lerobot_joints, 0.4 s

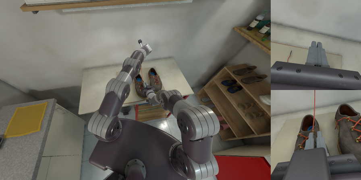R joints -33 43 71 48 -2 -55 1, 537 125 1018, 79 54 -29, 57 -82 -1, 9. L joints -2 70 8 33 -40 38 -119, 768 254 1134, 58 38 -73, 55 -83 0, 2. Torso joints 888. Base. Camera 9 25 1750, 50 18 -84, 34 -94 0
{"right_j1.pos": -32.6, "right_j2.pos": 42.9, "right_j3.pos": 71.4, "right_j4.pos": 47.8, "right_j5.pos": -2.3, "right_j6.pos": -55.4, "right_j7.pos": 1.1, "right_grip.pos": 10, "left_j1.pos": -2.0, "left_j2.pos": 70.2, "left_j3.pos": 8.3, "left_j4.pos": 32.6, "left_j5.pos": -40.1, "left_j6.pos": 38.2, "left_j7.pos": -119.0, "left_grip.pos": 3, "t1.pos": 887.6, "forward.pos": 0.0, "left.pos": 0.0, "turn_left.pos": 0.0}

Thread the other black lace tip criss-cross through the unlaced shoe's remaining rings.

{"right_j1.pos": -28.1, "right_j2.pos": 25.5, "right_j3.pos": 74.7, "right_j4.pos": 60.8, "right_j5.pos": -7.7, "right_j6.pos": -48.9, "right_j7.pos": 2.5, "right_grip.pos": 60, "left_j1.pos": -3.9, "left_j2.pos": 75.0, "left_j3.pos": 7.7, "left_j4.pos": 33.4, "left_j5.pos": -33.8, "left_j6.pos": 36.0, "left_j7.pos": -124.1, "left_grip.pos": 0, "t1.pos": 887.7, "forward.pos": 0.1, "left.pos": 0.0, "turn_left.pos": 0.0}
